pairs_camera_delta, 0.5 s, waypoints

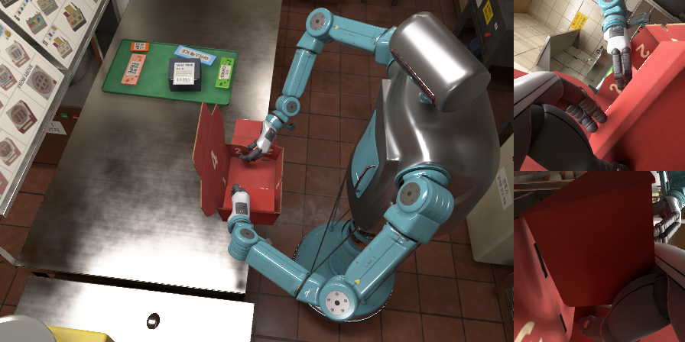R -38 -56 1495, -75 41 52, -7 73 -68, 12, tips 15 33 124, 21 60 125, 4 60 126. L -64 104 1334, -26 8 96, -7 99 -10, 51, tips 15 -12 125, 21 -79 125, 4 -78 125. Base. Camera 2115, 4 -54 -84

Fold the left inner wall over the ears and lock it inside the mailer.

R: position x=+0 y=+0 z=+0 rotation rx=+0.2 ry=+0.1 rz=-0.2 grip=-10 thumb thumb_x=+0 thumb_y=+3 thumb_z=+0 index index_x=+0 index_y=-6 index_z=+0 middle middle_x=+0 middle_y=-6 middle_z=-1 | L: position x=-1 y=+0 z=+0 rotation rx=+0.3 ry=-0.2 rz=+0.2 grip=-1 thumb thumb_x=+0 thumb_y=-1 thumb_z=+0 index index_x=+0 index_y=+1 index_z=+0 middle middle_x=+0 middle_y=+0 middle_z=+0 | base forward=+0 left=+0 turn_left=+0.0
